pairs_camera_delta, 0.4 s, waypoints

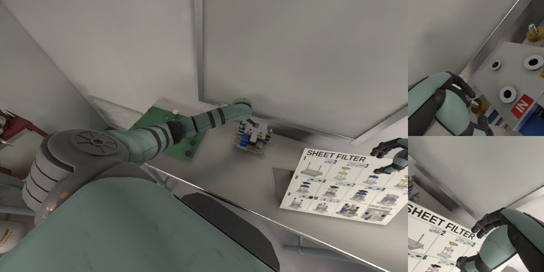R 470 70 366, 1 60 80, 53 -68 50, 45, tips 13 10 104, 18 67 105, 3 68 105. L 209 -62 727, 0 59 80, -51 69 -51, 22, tips 13 -16 91, 14 -63 92, 5 -37 62. Base. Head 33 54. Camera 674, 0 -59 -81

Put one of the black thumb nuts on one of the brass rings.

R: position x=+0 y=+0 z=+0 grip=+1 middle middle_x=+0 middle_y=+0 middle_z=+0 | L: position x=+0 y=-33 z=-44 rotation rx=+0.0 ry=+0.0 rz=+0.0 thumb thumb_x=+0 thumb_y=+0 thumb_z=+0 index index_x=+0 index_y=-1 index_z=+0 middle middle_x=+0 middle_y=+0 middle_z=+0 | base forward=+0 left=+0 turn_left=+0.0 | head pan=-0.1 tilt=+0.0
